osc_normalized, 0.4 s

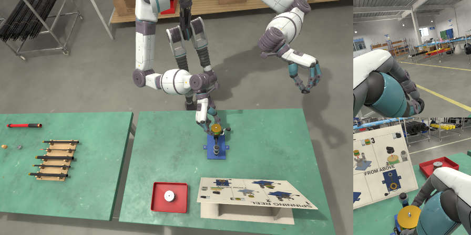R 709 -163 141, 54 34 -77, 54 -84 1, 27, tips 23 25 153, 23 90 155, 9 56 78. L 771 233 326, 61 2 -79, -63 -59 -50, 4, tips 22 -47 153, 31 -69 155, 6 -73 154. Base. Camera 1130 -372 1098, -51 4 -86, 35 92 -16

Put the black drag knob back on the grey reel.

[0.000, 0.000, 0.000, 0.000, 0.000, 0.000, 0.48, 0.000, -0.129, 0.020, -0.015, 0.129, 0.020, 0.000, 0.000, 0.000, 0.000, 0.000, 0.000, 0.000, 0.000, 0.000, 1.00, 0.000, 0.000, 0.000, 0.000, 0.000, 0.000, 0.000, 0.000, 0.000, 0.000, 0.000, 0.000]
